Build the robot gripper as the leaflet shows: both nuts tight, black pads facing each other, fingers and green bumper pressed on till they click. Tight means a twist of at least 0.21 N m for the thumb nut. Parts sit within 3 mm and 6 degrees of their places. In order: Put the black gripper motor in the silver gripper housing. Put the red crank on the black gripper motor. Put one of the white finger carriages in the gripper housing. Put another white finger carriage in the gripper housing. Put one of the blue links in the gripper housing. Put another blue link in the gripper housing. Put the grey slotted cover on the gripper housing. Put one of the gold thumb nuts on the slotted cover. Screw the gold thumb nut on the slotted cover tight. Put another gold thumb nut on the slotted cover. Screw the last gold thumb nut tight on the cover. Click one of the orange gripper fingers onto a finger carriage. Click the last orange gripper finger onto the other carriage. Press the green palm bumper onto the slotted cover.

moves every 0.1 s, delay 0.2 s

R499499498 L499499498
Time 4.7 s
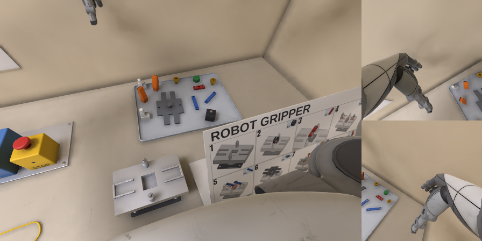C554 R563530380500600500469500595104t509490633i525612635m507613635r489613631e628528313 L441542372500600500531500405104t509510633i525388635m506387635r489387631e382523295

hold
Rr500489501
Rr499455493
Ri501500500r499437468
Rr500447443
Rr500476450
Rr501496473
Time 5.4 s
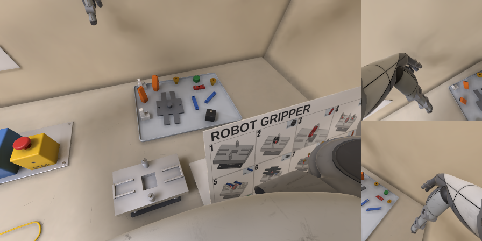C554 R563530380500600500469500595104t509490633i525612635m507613635r488555611e628528313 L441542372500600500531500405104t509510633i525388635m506387635r489387631e382522295

hold
Rr501500498
R500497499 L500498499
R500494499e499496502 L500494499e501496501
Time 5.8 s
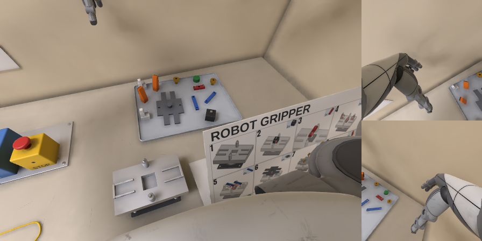C554 R563530380500600500469500595104t509490633i526612635m507613635r489544572e628528313 L441542372500600500531500405104t509510633i525388635m506387635r489387631e382522295

R499489498e499491502 L499489498e501491501
R499484498e499486502 L499484498e500486501
R499479498e499482502 L499480498e501482501
R499475498e498479503 L499476499e502479501
